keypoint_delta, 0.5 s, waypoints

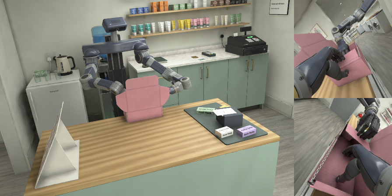R -123 679 1509, 2 100 -1, 97 -2 24, 85, tips 9 -5 123, 21 95 125, 3 95 124, -12 96 122, -28 97 106. L 14 620 1545, -57 80 -19, 76 60 25, 38, tips 15 -22 124, 21 -74 125, 4 -76 125, -13 -77 122, -28 -79 109. Base. Camera 1555, -3 35 93, 100 8 0

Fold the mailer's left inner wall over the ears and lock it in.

R498511501503501505494501502t506505502i499499500m502499501r500501500l500500500 L492500497505501501513514504t501496499i500503500m500503500r500508500l500508500 B500500500
